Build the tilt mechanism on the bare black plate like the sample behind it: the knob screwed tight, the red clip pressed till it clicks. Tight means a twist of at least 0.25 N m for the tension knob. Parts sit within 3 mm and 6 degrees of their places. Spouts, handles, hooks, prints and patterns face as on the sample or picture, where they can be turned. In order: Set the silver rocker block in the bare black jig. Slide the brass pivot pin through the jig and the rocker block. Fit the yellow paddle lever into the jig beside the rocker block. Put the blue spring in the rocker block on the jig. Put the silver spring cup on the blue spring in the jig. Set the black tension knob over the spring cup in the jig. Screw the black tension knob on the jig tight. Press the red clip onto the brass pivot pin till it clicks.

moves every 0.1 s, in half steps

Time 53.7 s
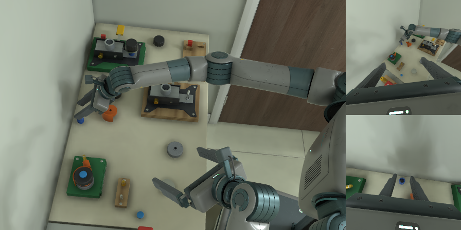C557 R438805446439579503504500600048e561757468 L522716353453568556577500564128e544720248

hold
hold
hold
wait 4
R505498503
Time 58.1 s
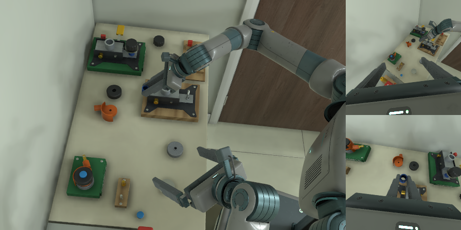C557 R500790463438578503505500600025e598762516 L522716353453568556577500564128e545721248

R647498539
R647500539
R644502539e618486563
R637502537
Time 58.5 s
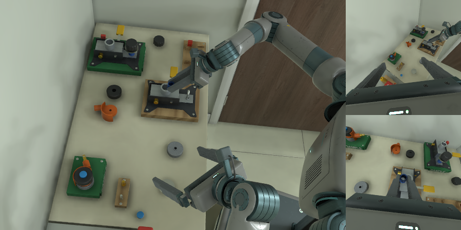C557 R523789469438578503505500600025e616761527 L522716353453568556577500564128e545721248

R623502532
R593510524
R560516515
R532518507
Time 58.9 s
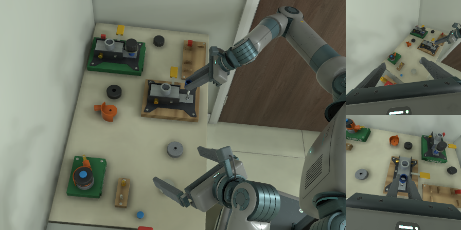C557 R537791473438579503505500600025e631759534 L522716353453568556577500564128e544721248

R515512503
R507508502
hold
hold
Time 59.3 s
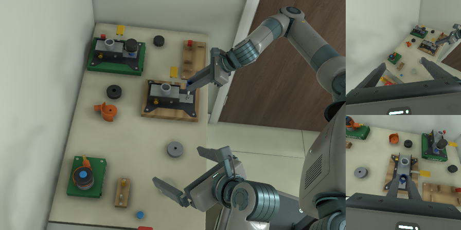C557 R538793474439579503505500600025e634759534 L522716353453568556577500564128e544721248

R502498499
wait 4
R500498497
hold
hold
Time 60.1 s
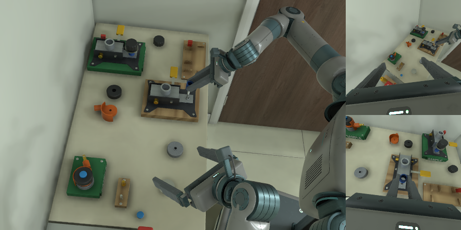C557 R538793473439579503505500600025e633760534 L522716353453568556577500564128e544721248

hold
R503506500
R506518501
R506534501
R504544499
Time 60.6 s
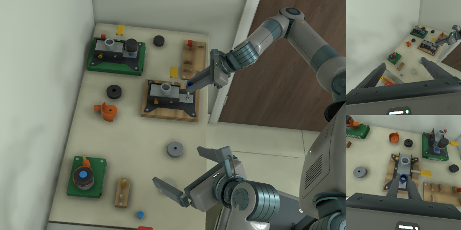C557 R538795473438579503505500600025e634761534 L522716353453568556577500564128e544721248

R503552500
R502554499
R502550499
R503544500
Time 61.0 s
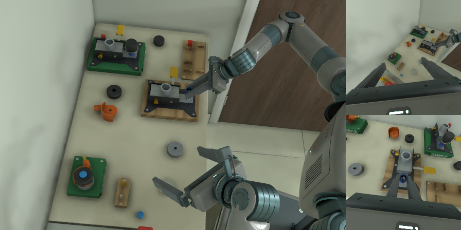C557 R539804473439579503505500600025e636765533 L522716353453568556577500564128e544721248

R503534500
R503524500
R502512499
R502504499
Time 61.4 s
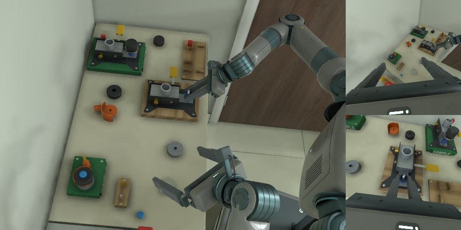C557 R539809473439579503505500600025e637768533 L522716353453568556577500564128e544721248

hold
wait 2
R502500499500500500512
hold
hold
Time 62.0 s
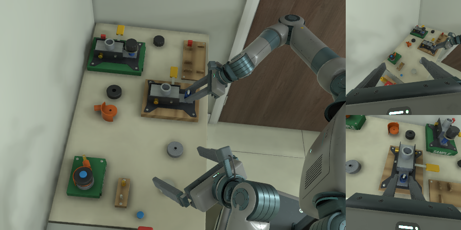C557 R539809473438579503505500600037e637768533 L522716353453568556577500564128e544721248

hold
R503494500
R503482500e495486504
R502464499
R501432494
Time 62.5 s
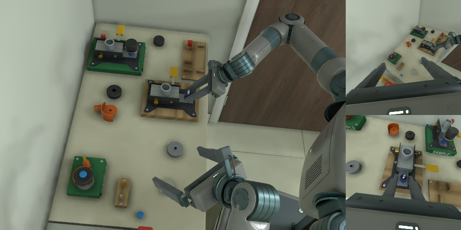C557 R539807473438579503505500600037e637766533 L522716353453568556577500564128e544721248

R497408484499498498539
R492410452501496494500
R485432416501494492500
R479464385503492487500e355498444
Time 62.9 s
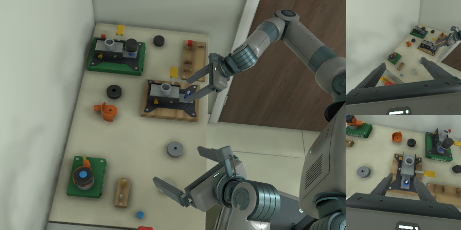C557 R537794467440580502503500600076e627762531 L522716353453568556577500564128e544721248

R476488369503490487500e349508428
R476504361503488487500e351510416
R477514360501488486500e361516408
R477520360501488486500e369518399
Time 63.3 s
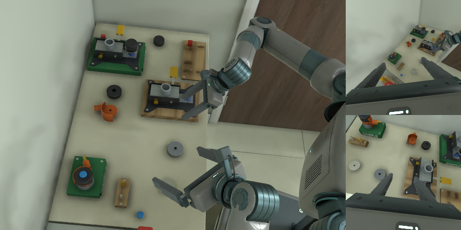C557 R533794445446584500497499600076e602763519 L522716353453568556577500564128e544720248

R477522360501488486500e379516395
R477522360501488486500e387508393
R476520361500488487500e396482397
R476522361500488487500e404478395
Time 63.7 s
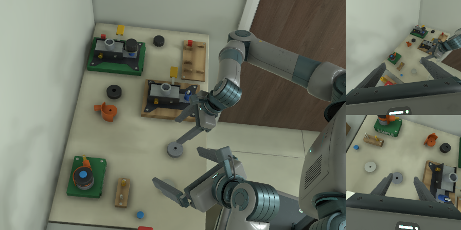C557 R529798423454589497491498600076e583764502 L522716353453568556577500564128e544721248

R477522363500488487500e413484390
R478522362500488487500e422496385
R477522363500488487500
R478522367500488487500
